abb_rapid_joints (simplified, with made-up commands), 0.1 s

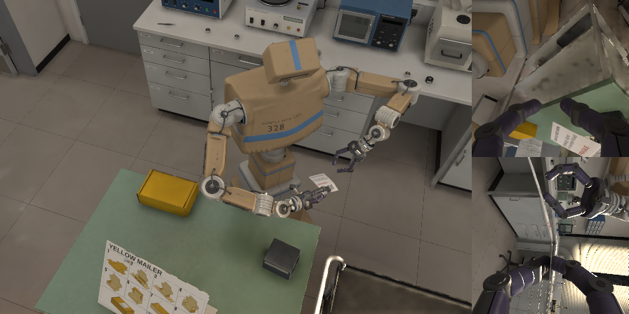R joints 63 34 -72 90 -29 31 57, 421 10 1049, -4 99 -16, 1 16 99, 0, tips 0 -6 145, 0 6 145. L joints 99 48 -90 119 -60 24 -7, 319 132 1028, -14 -57 -81, 99 0 -17, 21, tips 0 19 146, 0 -18 146. Torso joints 523. Base. Camera 1107 -741 2506, -55 27 -79, 43 90 1
T_ROB_R: MoveAbsJ [62.8,33.7,-71.6,89.7,-29.0,31.0,56.7], v10, fine, tool0;
T_ROB_R: g_MoveTo 0.0;
T_ROB_R: Set_thumb [0.0,-5.6,144.6];
T_ROB_R: Set_index [0.0,5.7,145.4];
T_ROB_L: MoveAbsJ [98.6,47.8,-89.5,119.1,-60.2,24.4,-6.5], v10, fine, tool0;
T_ROB_L: g_MoveTo 21.3;
T_ROB_L: Set_thumb [0.0,19.4,146.0];
T_ROB_L: Set_index [0.0,-18.5,146.4];
Set_torso [523.5];
Set_base [0.0,0.0,0.0];

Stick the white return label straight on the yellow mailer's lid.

T_ROB_R: MoveAbsJ [63.5,29.4,-72.6,87.7,-29.7,32.5,55.4], v300, fine, tool0;
T_ROB_R: Set_thumb [0.0,7.5,137.8];
T_ROB_R: Set_index [0.0,-15.0,133.7];
T_ROB_L: MoveAbsJ [98.2,45.0,-88.7,118.3,-59.7,24.7,-3.8], v150, fine, tool0;
T_ROB_L: g_MoveTo 21.2;
T_ROB_L: Set_thumb [0.0,19.6,146.0];
T_ROB_L: Set_index [0.0,-19.3,146.4];
